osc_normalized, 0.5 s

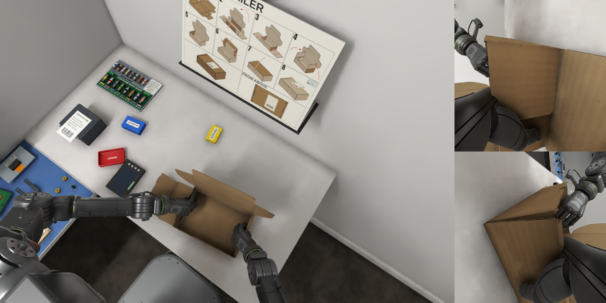R 461 -94 28, 60 9 -80, -19 98 -3, 5, tips 11 29 104, 17 47 105, 3 48 104, -11 47 102, -23 47 92. L 431 133 27, 69 11 -71, -11 99 5, 0, tips 12 -33 104, 17 -44 106, 3 -43 105, -11 -42 102, -24 -41 92. Base. Camera 325 -121 1112, 29 23 -93, 61 -79 0

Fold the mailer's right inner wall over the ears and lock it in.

[0.002, 0.003, -0.021, 0.000, 0.000, 0.000, 0.79, -0.014, -0.062, 0.013, -0.002, 0.026, 0.006, 0.000, 0.010, 0.010, -0.002, 0.024, 0.004, -0.003, 0.017, 0.001, 0.000, 0.002, 0.000, 0.000, 0.000, 0.000, 1.00, 0.006, 0.009, 0.006, 0.003, -0.011, 0.005, 0.000, 0.000, 0.000, -0.004, -0.011, 0.001, 0.000, -0.006, 0.001, 0.000, 0.000, 0.000]
